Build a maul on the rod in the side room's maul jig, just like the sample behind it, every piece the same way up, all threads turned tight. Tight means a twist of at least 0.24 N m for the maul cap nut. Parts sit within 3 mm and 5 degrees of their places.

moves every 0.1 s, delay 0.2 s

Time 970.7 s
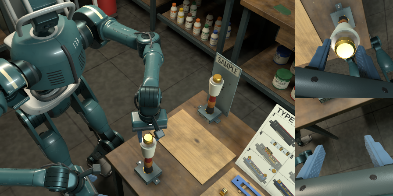C550 R462758367542587527554499416072e364717363 L503736401500600499406499465046e503694476

L500500500501440501500
L501500500501440500500
L500500500501441500500
L499500500501441501500
L500500500500441501500
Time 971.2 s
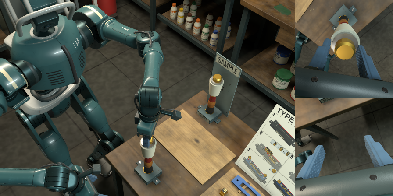C550 R462758367542587527554499416072e364717363 L503736401500600499491499400046e502693476

L500500500500440501500
L500500500501441501500
L500500500501441501500
L500500500501449501460
L500500500500490500460
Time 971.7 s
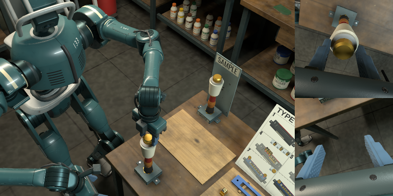C550 R462758367542587527554499416072e364717363 L502736401500600499590499457046e502692476

L500500500500535499460
L500501500500555499465
L501501500499559499500
L500500500499560499500
L500500500499561499500
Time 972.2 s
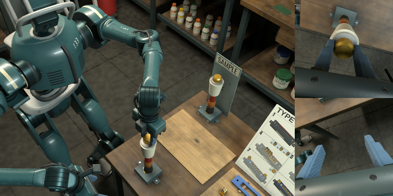C550 R462758367542587527554499416072e364717363 L502736401500600499551499414035e502692476

L500501500499560499500
L501501500499559499500
L501501499499559499500
L500501499499560499500
L500501500499560499500
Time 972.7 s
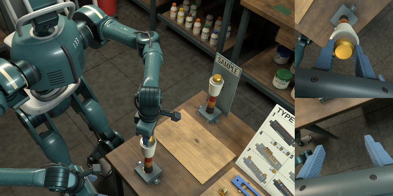C550 R462758367542587527554499416072e364717363 L503736401500600500444500417035e502694476

L500500500498560500500
L500500500499559500500
L500501499499559500500
L500501499499559500500
L500500500499559500500
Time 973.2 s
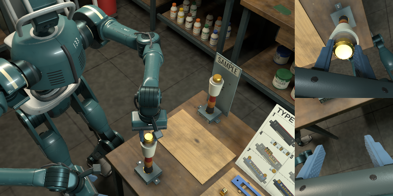C550 R462758367542587527554499416072e364717363 L503736401500600500401500514035e502695476

L500500500499559499500
L500500500499559499500
L500500500499560500500
L501500500499560500500
L501500500499560499500
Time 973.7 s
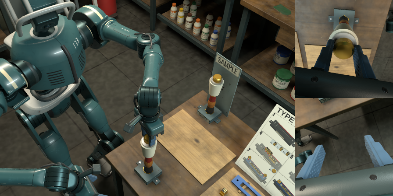C550 R462758367542587527554499416072e364717363 L502736401500600499469500595035e503695476

L500500500499560499500
L500500499499560499500
L500500499499560499500
L500500500499559500500
L500500500499556500500
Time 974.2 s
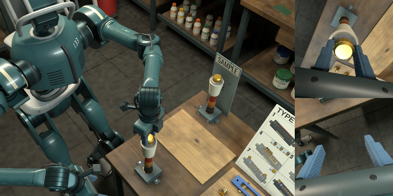C550 R462758367542587527554499416072e364717363 L502736401500600500572500569035e502696475

L500500500499535500500
L500500499499512500500
hold
hold
L500500500500475501511
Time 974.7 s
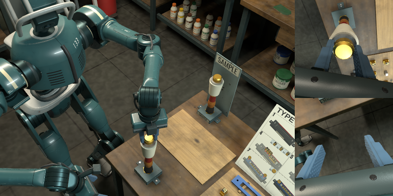C550 R462758367542587527554499416072e364717363 L503736401500600499597500522035e503696475

L500500500500450501500
L500500500500442501500
L500500500500441501500
L500500500501441501500
L500500500501441501500
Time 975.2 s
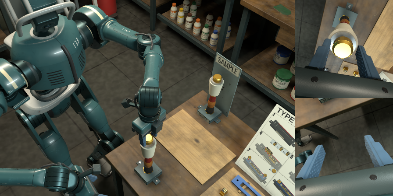C550 R462758367542587527554499416072e364717363 L503736401500600499551501586046e503696476

L500500500501440500500
L500500500501440500500
L500500500500440501500
L500500500500441501500
L500500500500441501500
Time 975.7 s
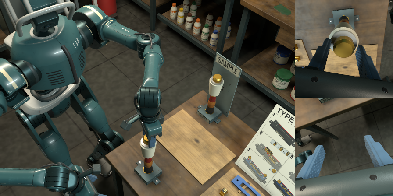C550 R462758367542587527554499416072e364717363 L503736401500600499445501584046e503695476

L499500500501441501500
L500500500501440501500
L500500500501441500500
L500500500501441500500
L500500500500440501500
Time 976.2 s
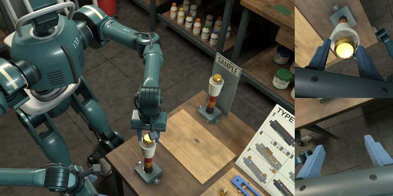C550 R462758367542587527554499416072e364717363 L503736401500600499401500487046e502694476

L500500500500441501500
L500500500501441501500
L500500500501441501500
L500500500501440500500
L500500500501440500500
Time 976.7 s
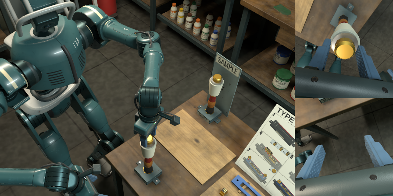C550 R462758367542587527554499416072e364717363 L503736401500600499468499405046e502694476

L500500500500441501500
L500500500500441501500
L500500500501441501500
L500500500501441501500
L500500500501448501460
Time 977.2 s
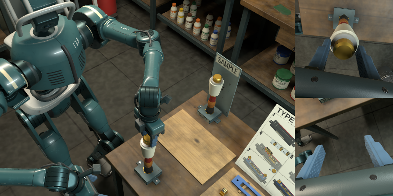C550 R462758367542587527554499416072e364717363 L503736401500600499571499430046e502692476

L500500501500490500460
L500500500500535499460
L500500500499555499464
L500500500499559500500
L501500500499560499500
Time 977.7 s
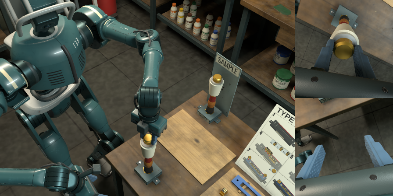C550 R462758367542587527554499416072e364717363 L502736401500600499568499427035e502692476

L500500500499560499500
L500500500499560499500
L500500499499559499500
L500500499499559499500
L500500500499559499500
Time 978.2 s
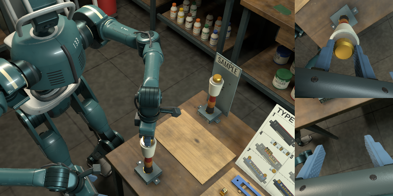C550 R462758367542587527554499416072e364717363 L503736401500600500463500407035e502694476

L500500500498560500500
L500500500498559500500
L500500500499559500500
L500500500499560500500
L500500500499560500500
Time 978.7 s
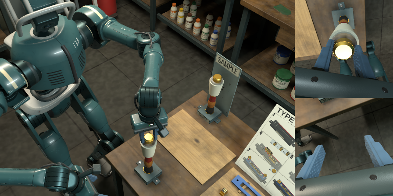C550 R462758367542587527554499416072e364717363 L503736401500600499400500492035e503695476

L500500500499559499500
L500500499499559499500
L500500499499560500500
L500500500499560500500
L500500500499560499500
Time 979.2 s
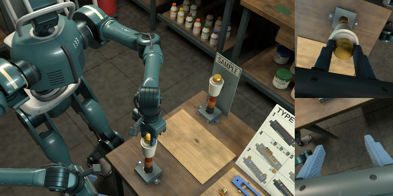C550 R462758367542587527554499416072e364717363 L503736401500600499450500586035e503696476

L500500500499560499500
L501500500499560499500
L501500500499560499500
L500500499499560499500
L500500499499559499500
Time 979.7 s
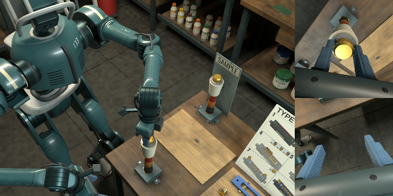C550 R462758367542587527554499416072e364717363 L503737401500600500556500583035e503696476

L500500500499551500500
L500500500499510500500
L500500500500465501511
L500500500500444501500
L500500500500440501500
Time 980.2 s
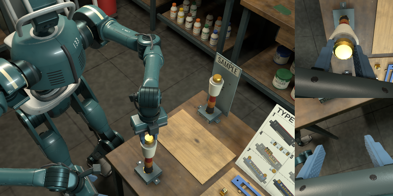C550 R462758367542587527554499416072e364717363 L503737401500600499584500555037e503696476

L500500500501440501500
L500500500501441501500
L500500500500441501500
L500500500500441501500
L500500500501441501500
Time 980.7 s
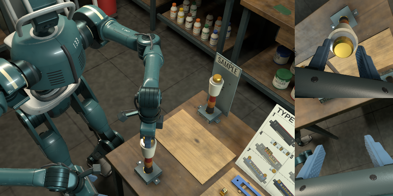C550 R462758367542587527554499416072e364717363 L503737401500600499487501599046e503696476

L500500499501440501500
L500500500501440500500
L500500500501440500500
L499500500500441501500
L500500500500441501500
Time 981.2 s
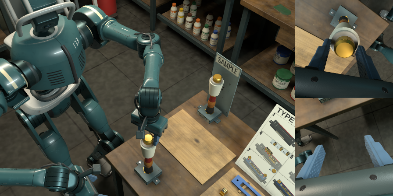C550 R462758367542587527554499416072e364717363 L503737401500600500405500531046e502695476

L501500500501440501500
L500500500501440501500
L499500500501441500500
L500500500501441500500
L500500500501440501500
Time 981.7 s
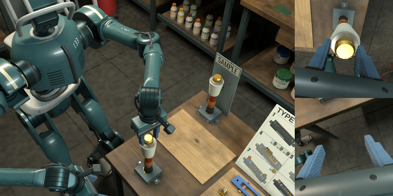C550 R462758367542587527554499416072e364717363 L503737401500600499430499429046e503694476

L500500500500440501500
L500500500500441500500
L500500500501441501500
L500500500501441501500
L500500500501441501500
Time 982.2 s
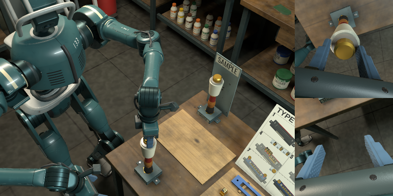C550 R462758367542587527554499416072e364717363 L503737401500600499534499406046e503693476

L500500500501441501500
L500500500501445501500
L500500500500465500500
L500500500500487500500
hold
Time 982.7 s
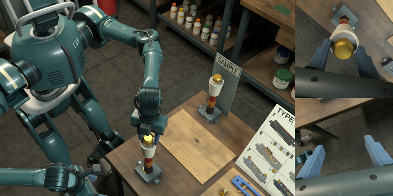C550 R462758367542587527554499416072e364717363 L503737401500600499597500474046e502692476

hold
L500500500500526500460
L500500500499550499460
L500500500499559499460
L500500501499560499500
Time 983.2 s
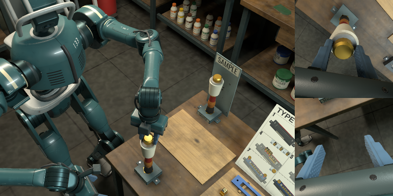C550 R462758367542587527554499416072e364717363 L502737401500600499582499443036e502692476

L500500500499560499500
L500500500499560499500
L500500500499559499500
L500500500499559499500
L500500499499559499500
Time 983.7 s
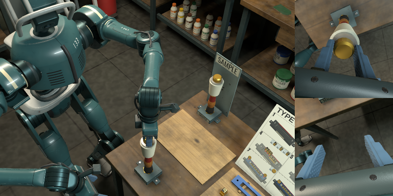C550 R462758367542587527554499416072e364717363 L502737401500600499485499401035e503694476

L500500499499560499500
L500500499498560499500
L500500500498561500500
L500500500499560500500
L500500500499560500500
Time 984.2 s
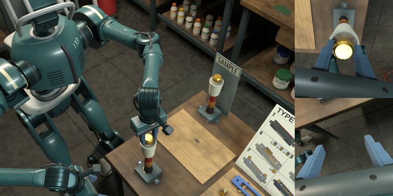C550 R462758367542587527554499416072e364717363 L503737401501600499404500470035e503695476

L500500500499560500500
L500500500499559500500
L500500500499560500500
L500500500499559499500
L500500500499559499500
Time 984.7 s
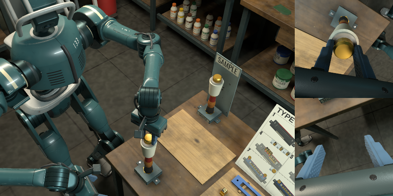C550 R462758367542587527554499416072e364717363 L502737401500600499432501573035e503696476

L501500500499559499500
L501500499499559499500
L500500499499560499500
L500500499499559499500
L500500500498560499500
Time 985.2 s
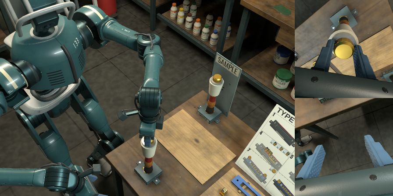C550 R462758367542587527554499416072e364717363 L502737401500600500536500593035e503696475

L500500500498559500500
L500500500499552500500
L500500499500511500500
L500500500500468500511
L500500500500447501500
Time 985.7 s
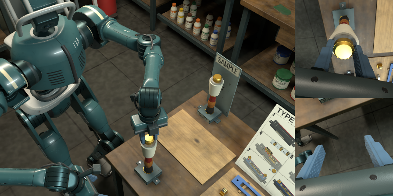C550 R462758367542587527554499416072e364717363 L503737401500600500592500538035e503697475

L500500500500443501500
L500500500500443501500
L500500500500443501500
L500500500501443501500
L500500500501443501500
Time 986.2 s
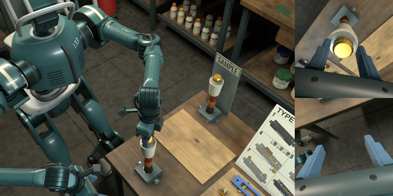C550 R462758367542587527554499416072e364717363 L503737401500600499514501599046e503696476

L500500500501443501500
L500500500500443500500
L500500500500443500500
L500500500500443501500
L500500500501443501500
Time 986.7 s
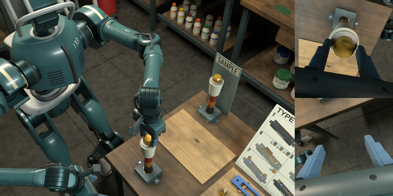C550 R462758367542587527554499416072e364717363 L503737401500600499420501560046e503695476

L500500500501443501500
L500500500501443501500
L500500500501443501500
L500500500501444500500
L500500500501443500500
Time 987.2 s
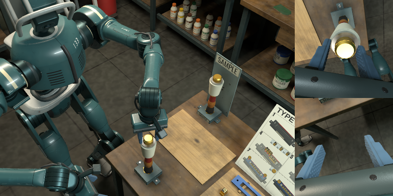C550 R462758367542587527554499416072e364717363 L503737401500600499409499459046e503695476

L500500500500443501500
L500500500500443501500
L500500500501443500500
L499500500501443500500
L500500500501443501500
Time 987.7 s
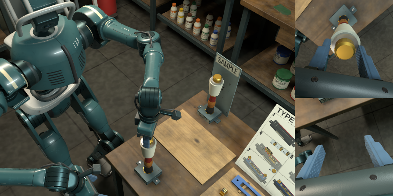C550 R462758367542587527554499416072e364717363 L503737401500600499493499400046e503694476

L501500500500452501460
L500500500500492500460
L500500500500535500460
L500500500500555500500
L499500500499558499500
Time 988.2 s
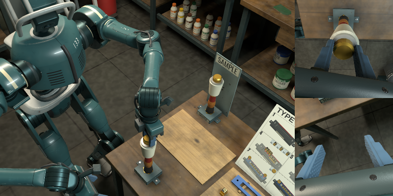C550 R462758367542587527554499416072e364717363 L503737401500600499529499404035e503693476

L499500501499560499500
L500500500499559499500
L501500500499559499500
L500500500499559499500
L500500500499560499500
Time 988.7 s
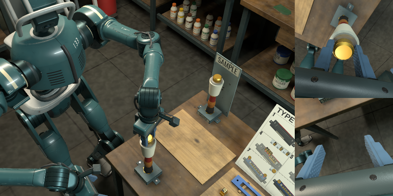C550 R462758367542587527554499416072e364717363 L503737401500600499428499431035e503694476

L500500500499559499500
L500500500499559499500
L500500500500559499500
L501500500500559499500
L501500500499559499500
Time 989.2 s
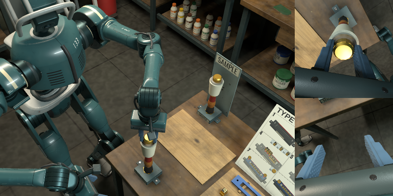C550 R462758367542587527554499416072e364717363 L502737401500600499406500535035e503695476

L501500500499559499500
L500500500499559499500
L500500499499559499500
L500500499499558499500
L500500499499549499500
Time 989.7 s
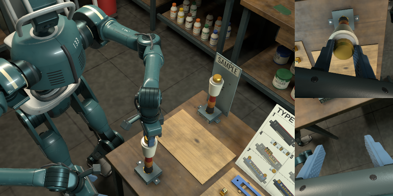C550 R462758367542587527554499416072e364717363 L502737401500600500489500599035e503696476

L500500500499538500500
L500500500499532500500
L500500500499529500500
L500500500499526500500
L500500500499523500500
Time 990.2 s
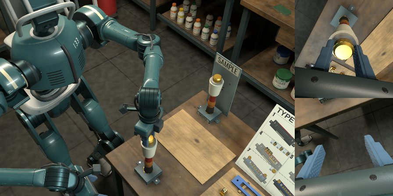C550 R462758367542587527554499416072e364717363 L503737401500600499557500582035e503696476

L500500500500517500500
L500500500500511500500
L499500500500507500500
L500500500500506500500
L500500500500506500500
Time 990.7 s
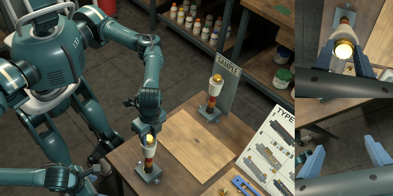C550 R462758367542587527554499416072e364717363 L503737401500600499577500564035e503697476

L500500500499506500500
hold
L500500500500502500500
hold
hold
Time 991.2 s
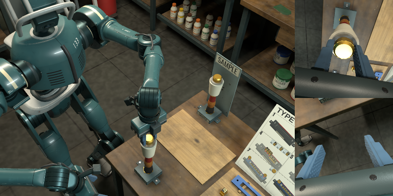C550 R462758367542587527554499416072e364717363 L503737401500600499581500559035e503697476

L500500500500501500518
hold
hold
hold
hold
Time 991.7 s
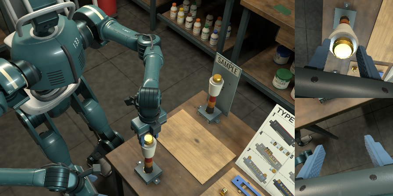C550 R462758367542587527554499416072e364717363 L503737401500600499581500558053e503697476

hold
L500497500
L500493500
L499487502
L499480506
L497474515
L495473526e514483523
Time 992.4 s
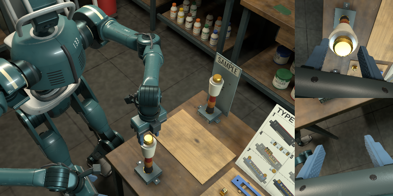C550 R462758367542587527554499416072e364717363 L502733402500600499581500558053e503694476

L493475537e518475534
L491480546e520476542
L490485547e518480543
L491489544e513482539
L493493533e508489529
